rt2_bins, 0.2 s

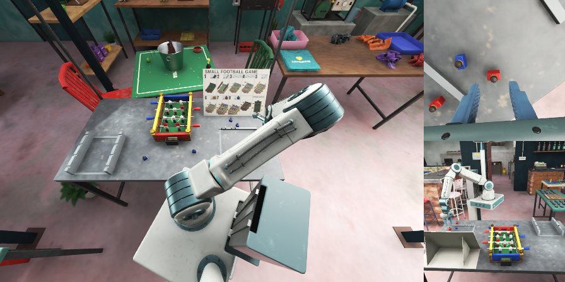R -123 -489 76, 0 0 -100, -26 -96 0, 40. Base. Head -67 56. Camera -49 84 811, 22 -51 -83, -92 -39 0

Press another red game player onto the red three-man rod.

0 128 128 120 128 128 128 163 128 128 128 128 128
